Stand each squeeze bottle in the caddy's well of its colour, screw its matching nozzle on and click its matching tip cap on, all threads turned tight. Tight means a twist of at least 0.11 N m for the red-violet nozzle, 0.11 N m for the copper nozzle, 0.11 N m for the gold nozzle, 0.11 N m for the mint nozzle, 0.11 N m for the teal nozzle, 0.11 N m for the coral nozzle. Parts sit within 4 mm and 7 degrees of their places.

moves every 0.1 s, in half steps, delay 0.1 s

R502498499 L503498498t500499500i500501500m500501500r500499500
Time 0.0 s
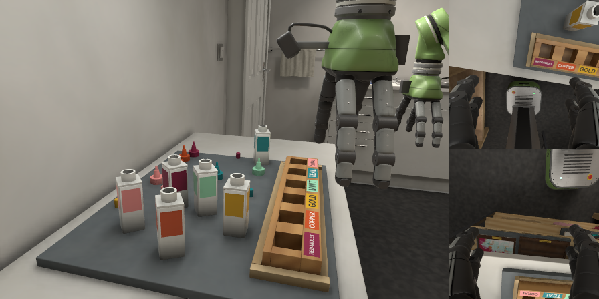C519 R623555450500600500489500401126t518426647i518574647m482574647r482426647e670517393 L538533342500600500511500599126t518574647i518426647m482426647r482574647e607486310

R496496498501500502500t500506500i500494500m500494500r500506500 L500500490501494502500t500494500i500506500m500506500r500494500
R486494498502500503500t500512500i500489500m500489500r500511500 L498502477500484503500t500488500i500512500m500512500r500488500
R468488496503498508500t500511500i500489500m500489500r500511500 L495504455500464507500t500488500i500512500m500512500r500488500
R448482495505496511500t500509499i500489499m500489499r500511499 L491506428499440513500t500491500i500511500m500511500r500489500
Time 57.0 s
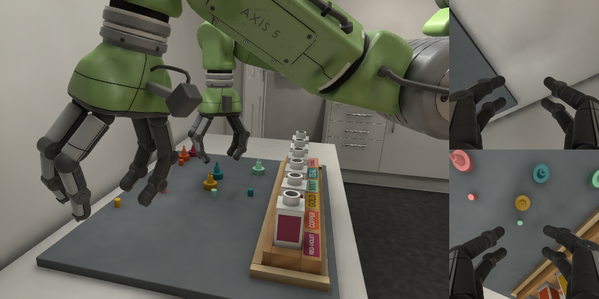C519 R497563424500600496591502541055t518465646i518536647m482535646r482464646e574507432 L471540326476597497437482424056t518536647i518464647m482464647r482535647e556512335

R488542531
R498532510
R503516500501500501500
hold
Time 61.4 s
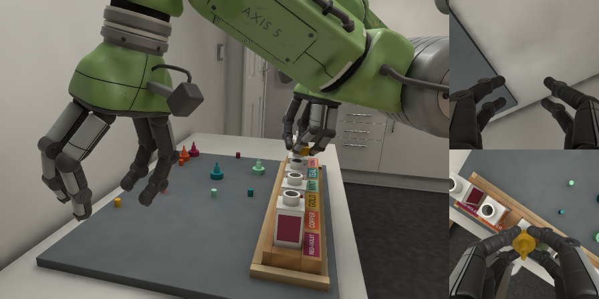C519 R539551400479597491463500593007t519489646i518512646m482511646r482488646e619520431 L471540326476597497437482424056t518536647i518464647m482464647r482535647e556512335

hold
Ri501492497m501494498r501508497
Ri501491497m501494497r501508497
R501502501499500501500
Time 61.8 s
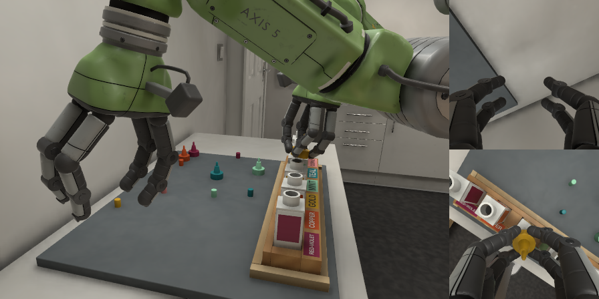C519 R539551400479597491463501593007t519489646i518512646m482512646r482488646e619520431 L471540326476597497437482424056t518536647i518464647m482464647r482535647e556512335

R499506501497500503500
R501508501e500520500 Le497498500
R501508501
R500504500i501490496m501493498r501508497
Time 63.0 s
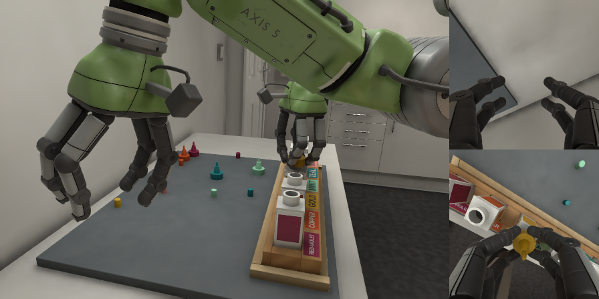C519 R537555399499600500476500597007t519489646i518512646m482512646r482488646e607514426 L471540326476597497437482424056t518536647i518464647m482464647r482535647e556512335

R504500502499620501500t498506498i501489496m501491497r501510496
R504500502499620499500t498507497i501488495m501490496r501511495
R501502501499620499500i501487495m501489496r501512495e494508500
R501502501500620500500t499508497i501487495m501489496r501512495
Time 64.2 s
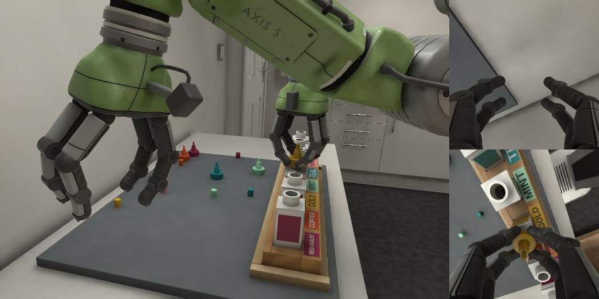C519 R537555399499600500572501430007t519489646i518512646m482512646r482488646e605519426 L471540326476597497437482424056t518536647i518464647m482464647r482535647e556511335

R501500501499620501500i502488495m502489496r502512495e500502500
R501500501500620500500i502488495m502489496r502512495e497500500
R501500501499622499500i502488495m502489496r502512495e497500500
R501500501499622499500i502488495m502489496r502512495e497502500
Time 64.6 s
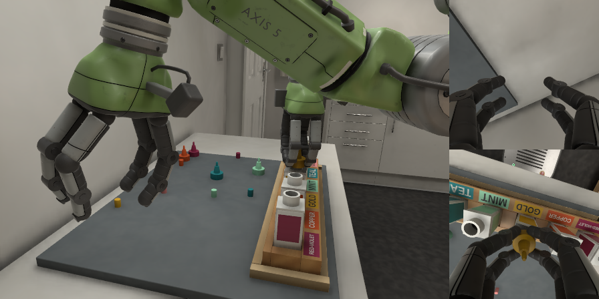C519 R537555399499600500483500402007t519489646i518512646m482512646r482488646e605519426 L471540326476597497437482424056t518536647i518464647m482464647r482535647e556511335

R503500503500620500500i502488495m502489496r502512495e500502500
R504500502500620500500i502488495m502489496r502512495e500502500
R503500500499620501500i502488495m502489496r502512495e500502500
R501500501499620501500i502488495m502489495r502512495e499502499
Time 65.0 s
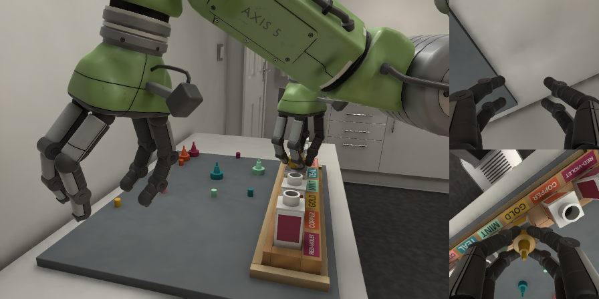C519 R537556399500600500414500450007t519489646i518512646m482512646r482488646e605519426 L471540326476597497437482424056t518536647i518464647m482464647r482535647e556511335

R503500503499620501500i502488495m502489495r502512495e500500500
R503500503499620499500i502488495m502489496r502512495
R503500500499612499500i502488495m502490496r502512495
R503500500500574500500i502488495m502489496r502512495
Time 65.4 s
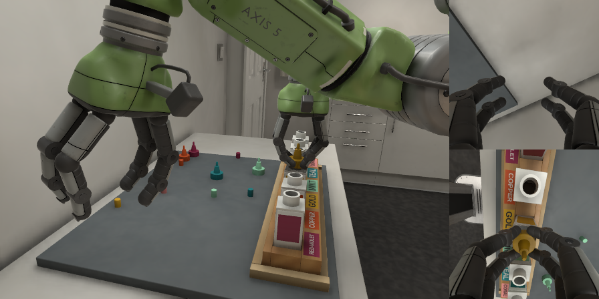C519 R537556399500600500403500523007t519489646i518512646m482512646r482488646e605520426 L471540326476597497437482424056t518536647i518464647m482464647r482535647e556511335

Ri502488495m502489496r502512495
Rt499506497i502490495m502491496r502510496
Rt499505498i502492497m502493498r502508497
Rt499504499i502493498m502495498r502506498
R501500501t500501499i501497499m501498499r501502499
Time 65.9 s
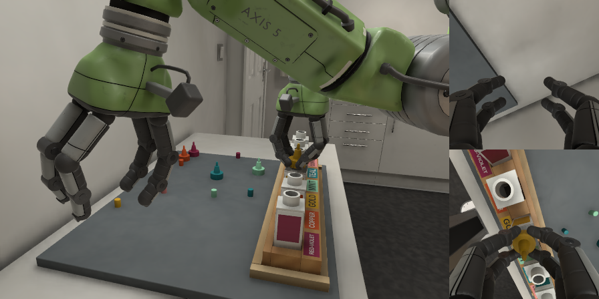C519 R537556399500600500415500553008t519488646i518512646m482513646r482488646e605521425 L471540326476597497437482424056t518536647i518464647m482464647r482535647e556511335

R501500501500498500500t500499500i500500499m500500499r500499500
R503500503500496500500i500501500m500501500r500499500
Rt500498500i500502500m500502500r500498500
R503500500499496501500t500497500i500502500m500503500r500498500
R503500500500488500500t499493500i500506500m500506500r500494500
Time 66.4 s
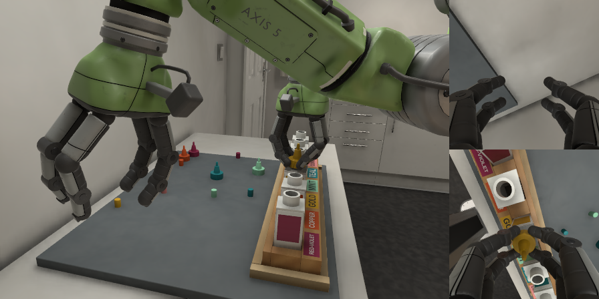C519 R537556399500600500414500551010t519487646i518514646m482514646r482486646e605521425 L471540326476597497437482424056t518536647i518464647m482464647r482535647e556511335

R503498503500452500500t499492500i500508500m500508500r500492500
R503496503500412500500t499495500i500508500m500508500r500492500
R503496500500388500500i500504500m500503500r500497500
R501496501501378501500i500501500
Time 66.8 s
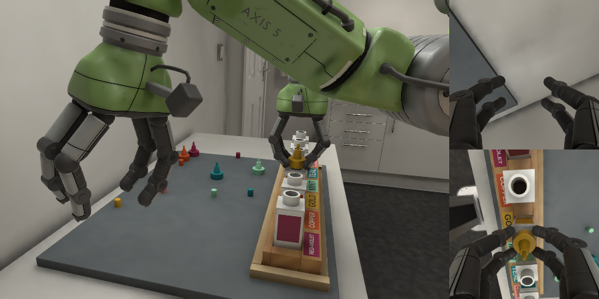C519 R537556399500600500400500510026t518479646i518522646m482522646r482478646e605519426 L471540326476597497437482424056t518536647i518464647m482464647r482535647e556511335

R501498501501376501500i500499500
R503498500500376500500e501492501
R504498502500376500500e499500501
R503500503500376500500e497502500
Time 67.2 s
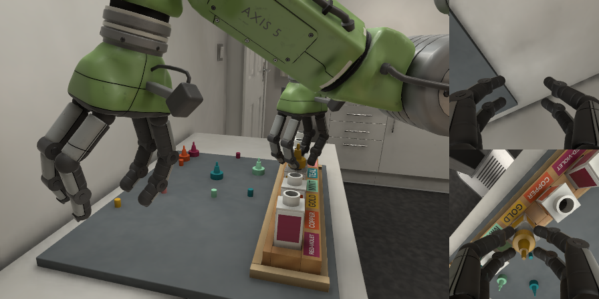C519 R537555399500600500423500436026t518479646i518522646m482522646r482479646e606516426 L471540326476597497437482424056t518536647i518464647m482464647r482535647e556511335

R501498501500376500500e499500501
R501498501500376500500e499500501
R503498500500376500500e497500500
R504500502500376500500e499500501
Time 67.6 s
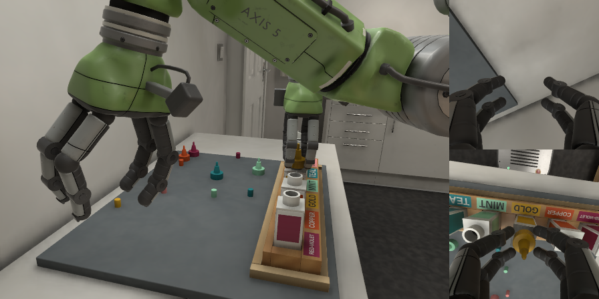C519 R537555399500600500501500400026t518479646i518521646m482522646r482479646e606516426 L471540326476597497437482424056t518536647i518464647m482464647r482535647e556511335

R504500502500376500500e501500501
R501500501501376501500e499500501
R501498501501376501500e497500500
R501498501500376500500e497502500
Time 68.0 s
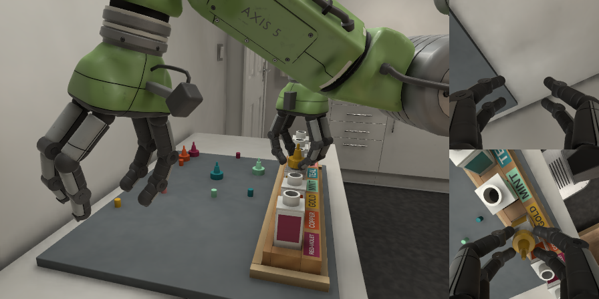C519 R537556399500600500585501448026t518479646i518521646m482522646r482479646e606516426 L471540326476597497437482424056t518536647i518464647m482464647r482535647e556511335

R504498502500376500500e499500501
R504500502500376500500e500502500
R503498500499374501500e500500503
R501498501499376501500e499500501
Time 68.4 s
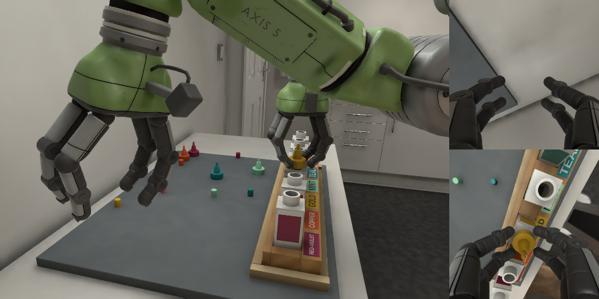C519 R537555399500600500597500523026t518479646i518521646m482522646r482479646e606516426 L471540326476597497437482424056t518536647i518464647m482464647r482535647e556511335

R503498503501376501500e499500501
R503500503501384501500e499502501
R503500500500426500500
R503498500500472500500
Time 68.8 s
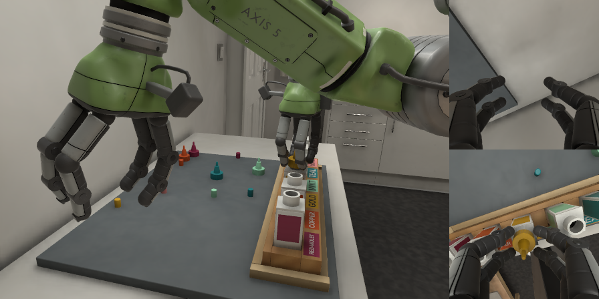C519 R537555399499600500544500590026t518479646i518521646m482522646r482479646e606516426 L471540326476597497437482424056t518536647i518464647m482464647r482535647e556511335

hold
hold
R503500503t500502500i500498500m500499500r500502500
Rt500504500i500496500m500496500r500504500
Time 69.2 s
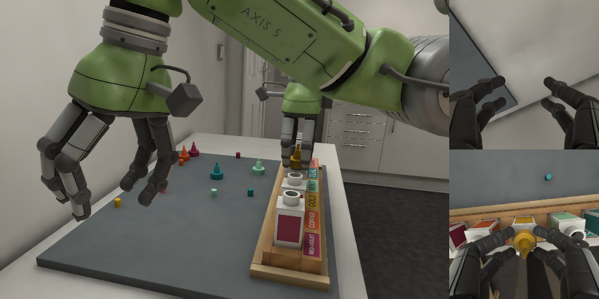C519 R537555399500600500532500595025t518479646i518521646m482522646r482479646e606516426 L471540326476597497437482424056t518536647i518464647m482464647r482535647e556511335

Rt500504500
Rt500504500i500496500r500504500
Rt500504500i500496500m500496500r500504500
Rt500504500i500496500r500504500
